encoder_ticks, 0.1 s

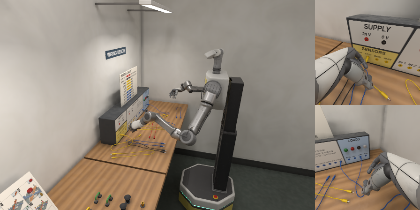R joints -19 57 -3 136 24 -53 89, 482 -397 184, 35 49 -80, 82 -57 0, 12, tips 16 31 122, 18 71 124, 7 47 80, -11 44 71. L joints 16 35 -21 106 20 -63 80, 674 290 110, 27 -51 -82, -83 -55 7, 12, tips 16 -31 122, 18 -71 123, 7 -47 80, -11 -44 71. Torso joints 804. Base. Camera 133 1687 932, 22 -90 -37, -97 -25 2
1827,2695,2014,3595,2318,1441,3063,12,16,31,122,18,71,124,7,47,80,-11,44,71,2227,2449,1812,3252,2274,1333,2961,12,16,-31,122,18,-71,123,7,-47,80,-11,-44,71,804,0,0,2048

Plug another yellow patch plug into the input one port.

1827,2695,2013,3595,2317,1440,3064,12,16,30,122,18,71,124,6,47,80,-11,44,71,2232,2505,1783,3243,2423,1429,2819,12,16,-31,122,18,-71,123,6,-47,80,-11,-44,71,804,0,0,2048
